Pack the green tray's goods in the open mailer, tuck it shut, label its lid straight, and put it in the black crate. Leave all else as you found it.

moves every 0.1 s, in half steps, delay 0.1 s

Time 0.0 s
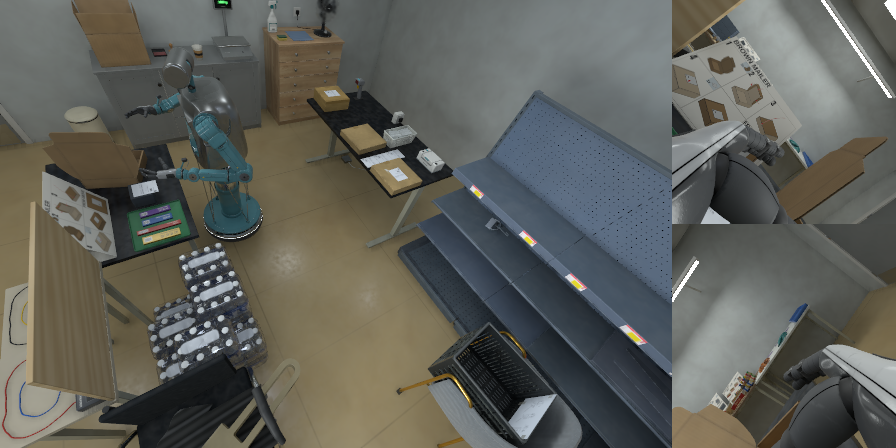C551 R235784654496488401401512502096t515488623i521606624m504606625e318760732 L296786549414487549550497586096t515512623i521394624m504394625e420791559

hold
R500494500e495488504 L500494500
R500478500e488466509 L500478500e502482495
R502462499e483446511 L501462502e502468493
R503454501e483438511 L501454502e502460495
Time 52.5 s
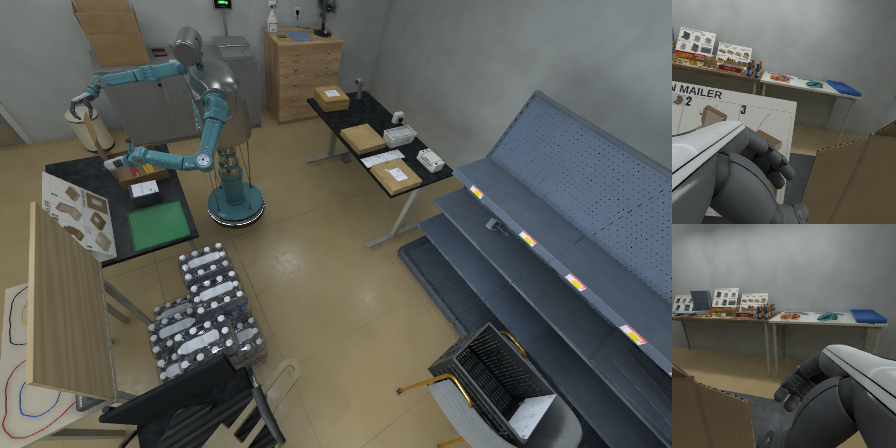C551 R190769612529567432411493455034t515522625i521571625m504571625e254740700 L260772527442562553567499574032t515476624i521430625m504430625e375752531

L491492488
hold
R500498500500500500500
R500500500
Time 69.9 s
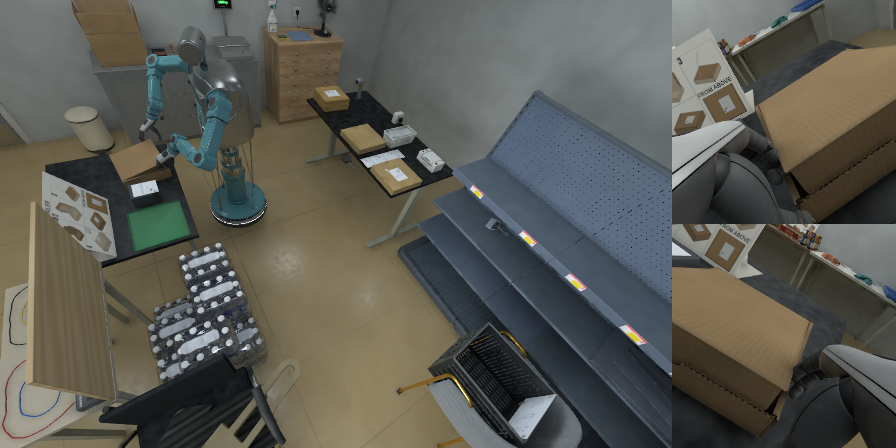C551 R257815637519597485419507442072t515504625i521592625m504590625e260733723 L298816582487597519578499562041t515481624i521426626m504425625e377758538

R521496483i509496501 Li505501500 B490500500
B490500500
Ri508496501 B490500500
B490500500
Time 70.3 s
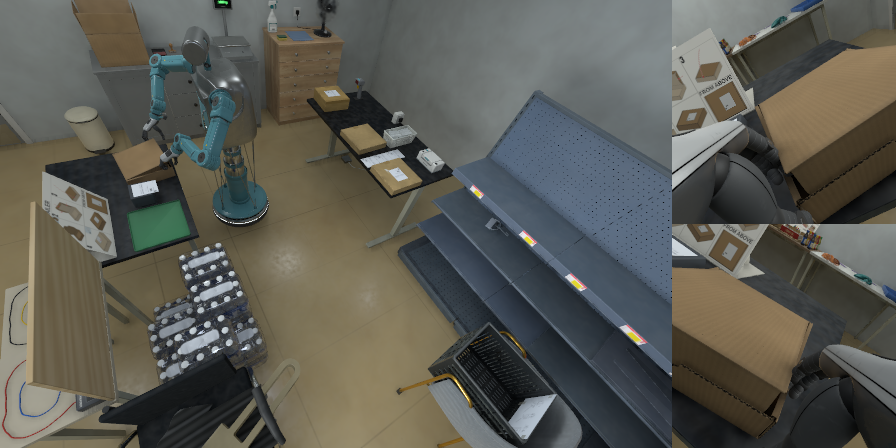C551 R261815639519597485419507442072t515504625i521591626m504590625e264733725 L301816584487597519578499562041t515481624i521426626m504425625e381758541

B490500500
B491500500
Ri509497500 B492500500
B493500500
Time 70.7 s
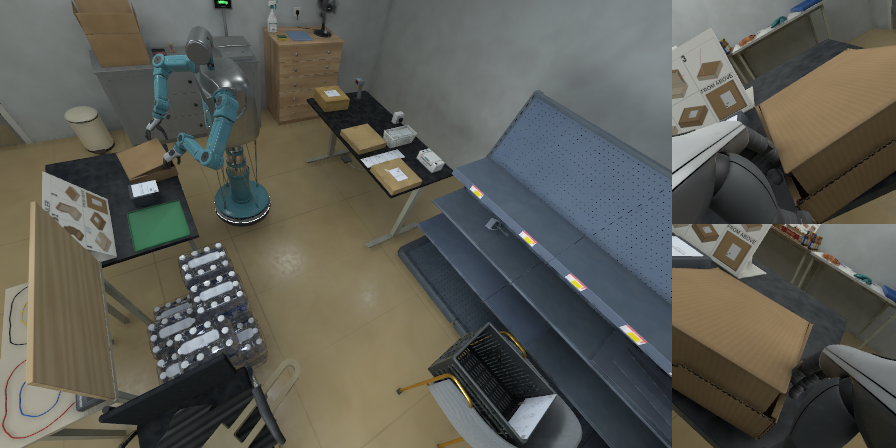C551 R264815641519597485419507442071t515504625i521590626m504590625e266733727 L305816586487597519578499562041t515481624i521426626m504425625e384758542

Li505499499 B495500500
B496500500
Li505499500 B497500500
B497500500
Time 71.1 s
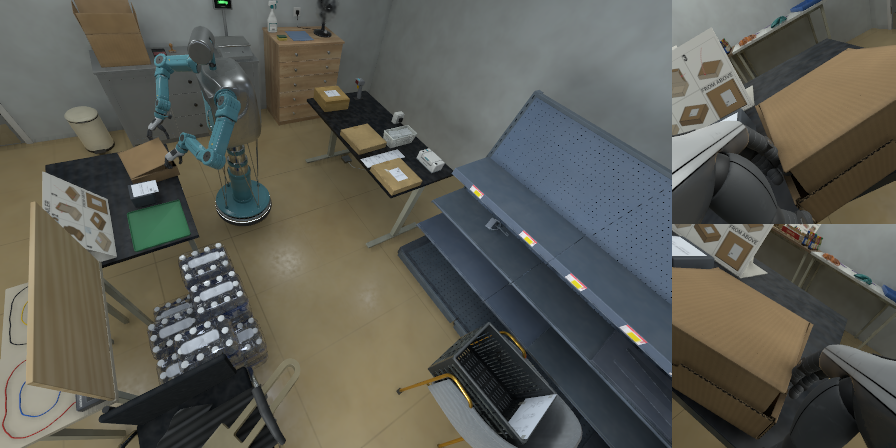C551 R266815642519597485419507442071t515504625i521590625m504590625e269733728 L307816587487597519578499562041t515481624i521425625m504425625e386758544

Ri508498500
B490500499
B477500499
B468500500
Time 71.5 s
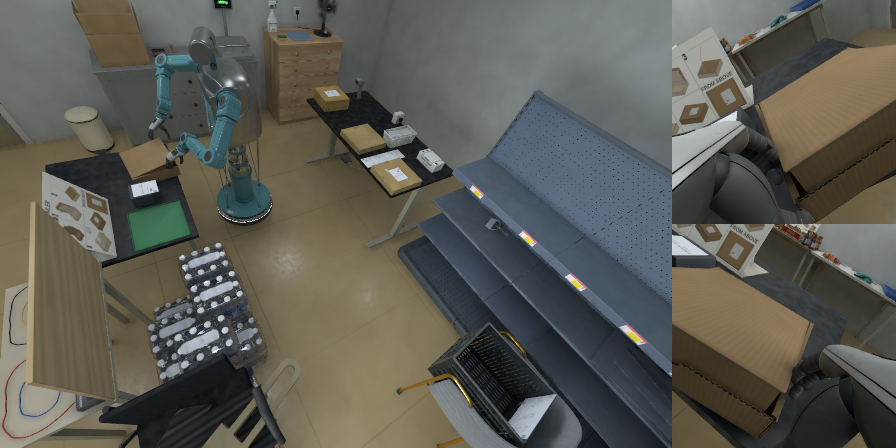C551 R270815644519597485419507442071t515504625i521590625m504590625e273733731 L310816589487597519578498562041t515481624i521425625m504425625e390758546

Li505501500 B470500500
Li505501501 B482500500
Li505501501
hold
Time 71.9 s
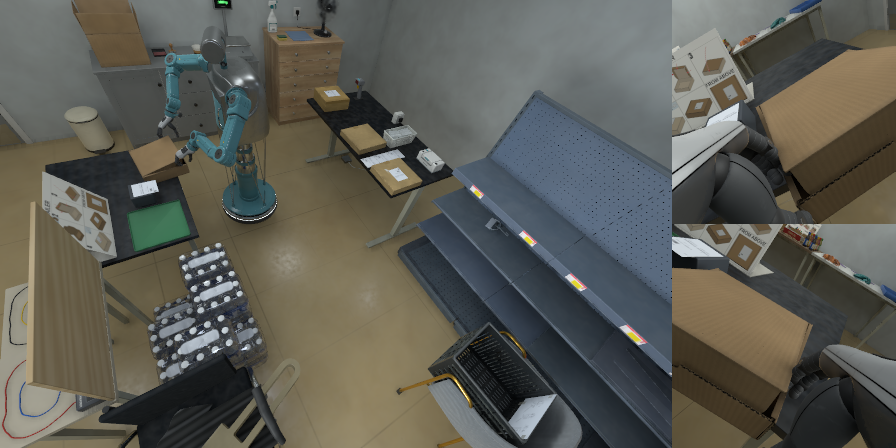C551 R279815649519597485419506442071t515504625i521590625m504590625e281733735 L319815594486597519578499562041t515481624i521426625m504425625e398758550

hold
hold
hold
Li505498500
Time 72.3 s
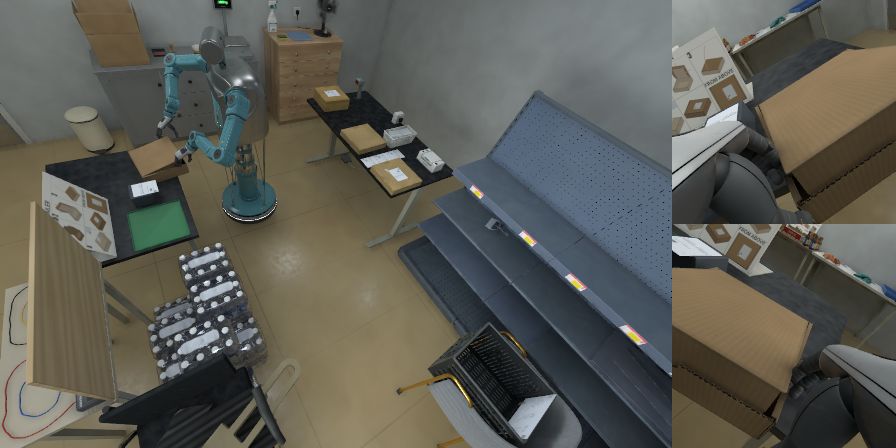C551 R278815649519597485419507442071t515504625i521589625m504590625e280733735 L318816594487597519578499562040t515481624i521427626m504425625e397758550

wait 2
R510496498t500498500i509501501m500502500 L505496502t500497500i502504500m500503500
R498492512 L518492485500510500500t500496500i501505500m500504500
R490488523497490499500 L522490474494516496500t500496500i500505500m500504500
R483480528495496498500i504501500 L518490469486524492500t500496500i499503500m500504500
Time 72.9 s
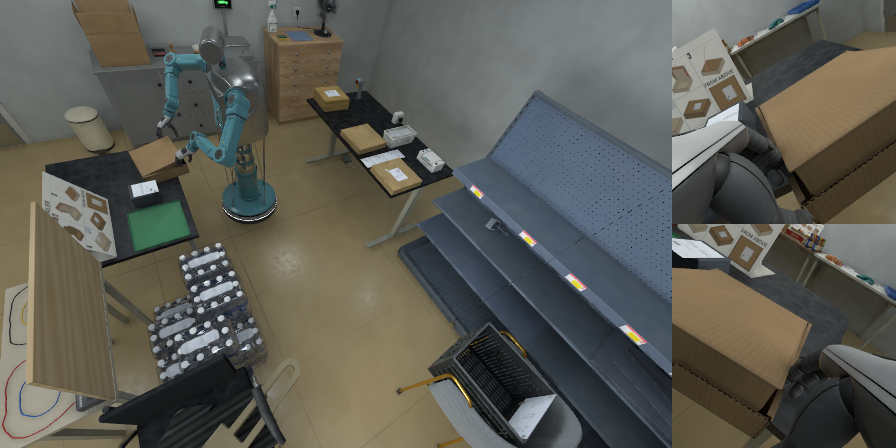C551 R277814650520597484421507440073t515503625i527590626m504592625e281732737 L320815592487597519580499560036t515479624i522430626m504428625e400757549

R484462524490502495500i498501500 L507486469475534491500m500503500
R492446512484506491500i494501500 L498482473467544487500t500497500
R500442494479510491500i493501499 L492480475464550484500t500493499i500506499m500502500e472460483
R505452479477512490500i494500499 L492480475464550484500t499500500i500501500m500501500e470460484
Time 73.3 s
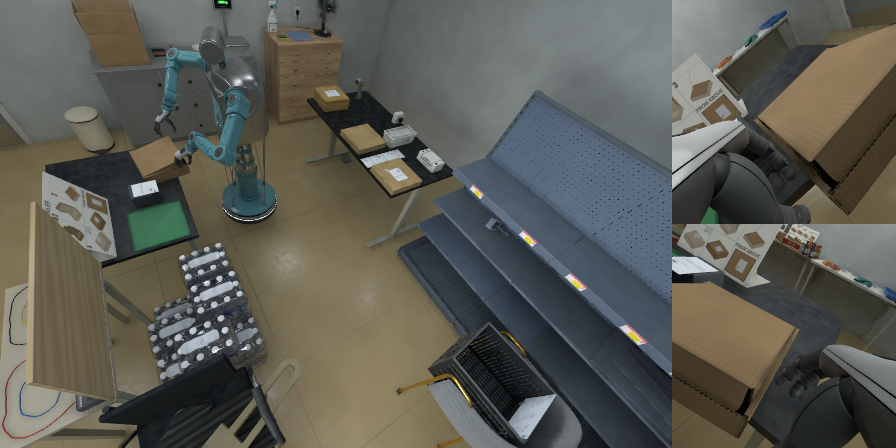C551 R275805654523594475420504441075t515502625i526591626m504592625e284727747 L322811585498600502593501536028t516475624i521433625m504432625e399748543

R514474458477512490500 L492480475464550484500t500495499i500504499m500502500e473464487
R518492441479512489500 L492482475464550484500t500502501i500497501m500500501e477466490
R523502433479512489500 L492484475464550486500e477466492
R522504431477512490500 L492486475464548486500i500497500m500499500
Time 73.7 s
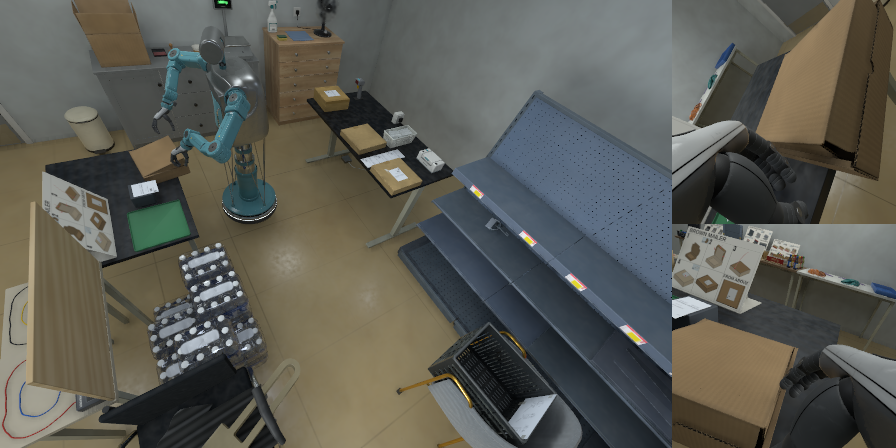C551 R277800645527588460415502447075t515502625i521591625m504592625e284730745 L321808579505597478600496504022t515472624i521436625m504433625e395743542

R521504434477512490500e502550463 L492488473464548484500
R520506436477512492500e504550462 L491490471464550484500
R519516445479512491500 L491492471464550484500
R519528456482512492500 L490496474464550484500
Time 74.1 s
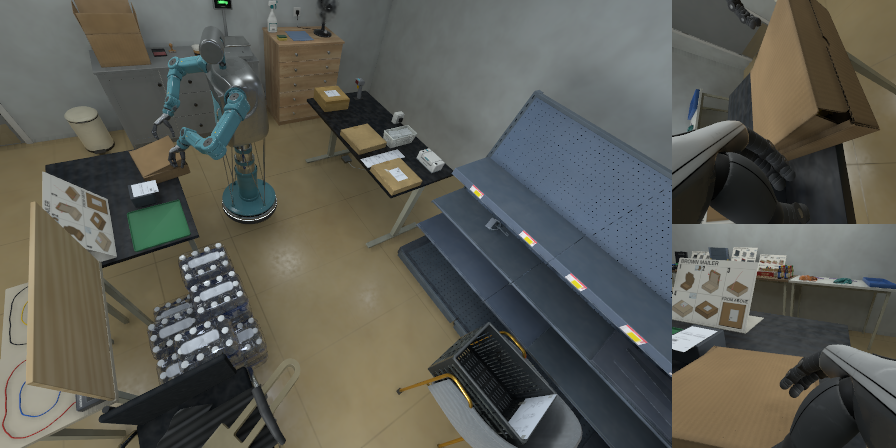C551 R282801629529576442411500455075t515502625i521591625m504592625e284743736 L319805572501586448592480467027t515474625i521433625m504433625e390735540

R516534470484510493500 L488498475466550483500
R512540482487508494500 L490502474466550483500
R509538490490506495500 L489504472466550483500
R508536493 L489506472466550483500e483476500
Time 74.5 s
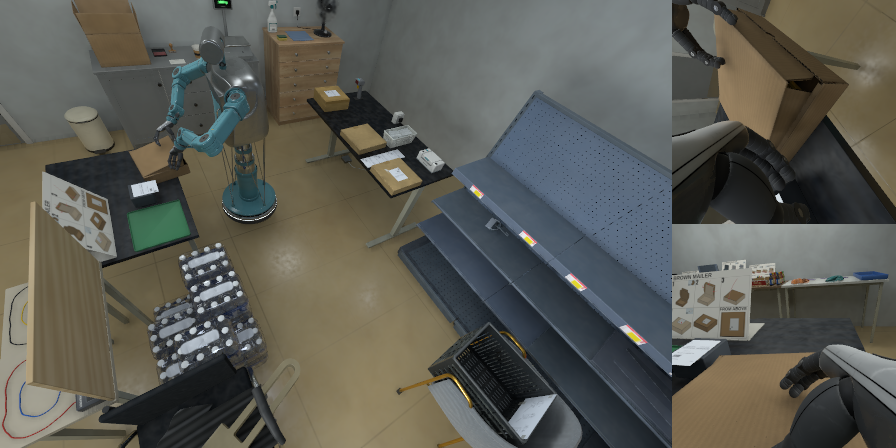C551 R285807623529569434408500460075t515502625i521591625m505592625e289752733 L316804566489572432575461447027t515474625i521433625m504433625e387731540

R505536496497502499500m499499500 L487510473466550483500e481474501
R503534497 L487514473466550483500
R502532499 L486516471466550483500
R502528499 L487518473466550483500
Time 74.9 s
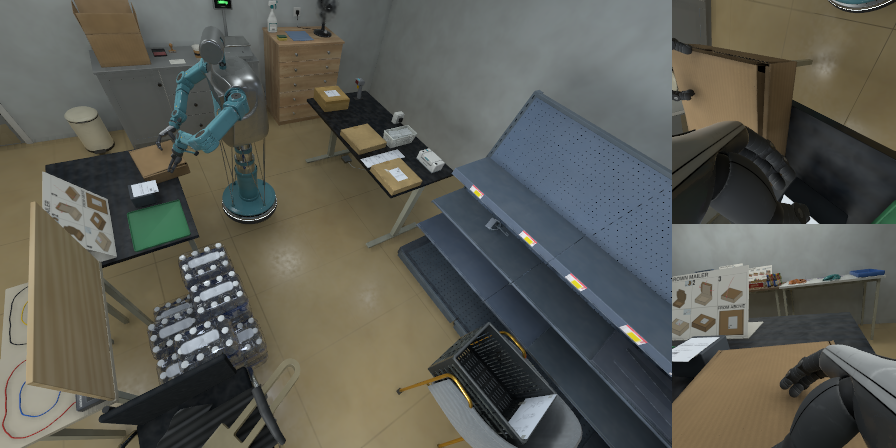C551 R286814622528567431407500462075t515502625i521591625m505592625e293759732 L313805560470556423547438437027t515474625i521433625m504433625e383727540

R502518499 L485520474466550483500
R499508503m498500501 L485524474466550483500
R489490504 L483526474466550483500e488506507
R476470505m497500502 L483528474467550483500e499514503
